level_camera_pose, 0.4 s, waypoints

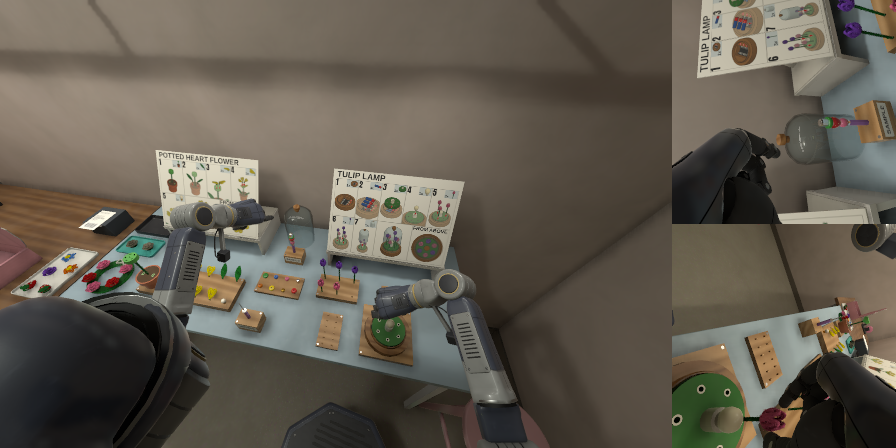R 138 647 287, -11 92 37, -96 -1 -26, 16, tips 15 26 125, 15 69 125, 7 44 64, -10 42 56, -22 42 51. L -269 517 524, -27 77 58, -91 0 -42, 72, tips 15 12 123, 16 -105 124, 6 -44 75, -10 -40 66, -22 -39 60. Base. Camera 1572, 0 71 71, 100 0 0
R534662322489592537404499474016t500500500i500500500m500500500r500500500l500500500 L433629381473577558409500458072t500500500i500500500m500500500r500500500l500500500 B500500500

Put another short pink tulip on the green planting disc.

R540656315479586547408499460018t500497500i500501500m500499509r500498507l501496507 L433629381474578558410501457071l501500500
